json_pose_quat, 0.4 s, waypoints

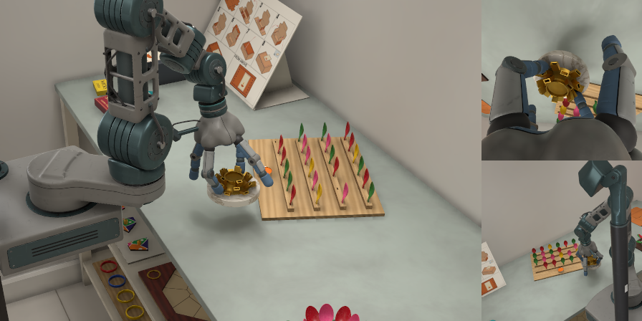R 415 -72 122, 12 -20 -97, 85 52 0, 74, tips 0 -45 157, 97 0 156, 0 47 157, -100 0 155. Base. Camera -285 -1374 1085, 42 74 -53, 88 -48 1
{"arm": {"position": [0.415, -0.072, 0.122], "rotation": [0.103, 0.487, 0.865, -0.056], "gripper": 0.074, "thumb": [0.000, -0.045, 0.157], "index": [0.097, 0.000, 0.156], "middle": [0.000, 0.047, 0.157], "ring": [-0.100, 0.000, 0.155]}, "base": [0.000, 0.000, 0.000]}

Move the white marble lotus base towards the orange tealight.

{"arm": {"position": [0.378, -0.039, 0.077], "rotation": [0.099, 0.490, 0.864, -0.058], "gripper": 0.059, "thumb": [0.000, -0.027, 0.152], "middle": [0.000, 0.018, 0.148]}}
